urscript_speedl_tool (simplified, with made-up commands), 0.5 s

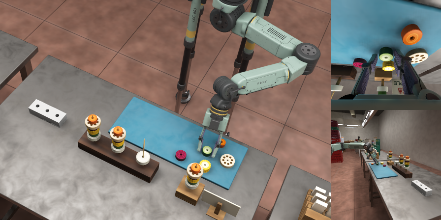R 266 1416 904, -15 86 -48, 95 0 -31, 43. Base. Camera 1457, 6 80 60, 100 -8 0

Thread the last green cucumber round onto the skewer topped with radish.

speedl(in_tool([0.000, 0.000, -0.001, 0.00, 0.00, 0.00]), a=5)
rq_move(192)
set_base([0.000, 0.000, 0.000])
